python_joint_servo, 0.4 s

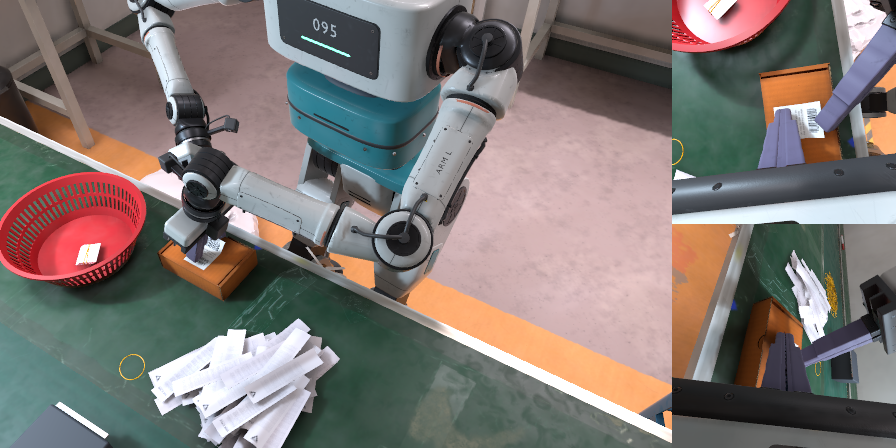R joints 15 70 -60 131 -154 13 -39, 371 -97 65, 49 73 -48, 64 7 76, 0. L joints 58 8 -70 90 -118 84 -11, 429 -97 59, 4 -34 -94, -99 -10 0, 0. Torso joints 327. Base. Camera 797 526 881, -53 -41 -74, -61 79 -1
right.servo_j([0.270, 1.215, -1.050, 2.280, -2.689, 0.234, -0.685])
right.gripper.move(0.000)
left.servo_j([1.015, 0.143, -1.219, 1.578, -2.067, 1.458, -0.196])
left.gripper.move(0.000)
torso.move(0.327)
base.move(0.000, 0.000, 0.000)

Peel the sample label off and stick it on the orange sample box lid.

right.servo_j([0.288, 1.215, -1.057, 2.281, -2.675, 0.239, -0.689])
right.gripper.move(0.015)
left.servo_j([1.010, 0.145, -1.221, 1.574, -2.067, 1.452, -0.201])
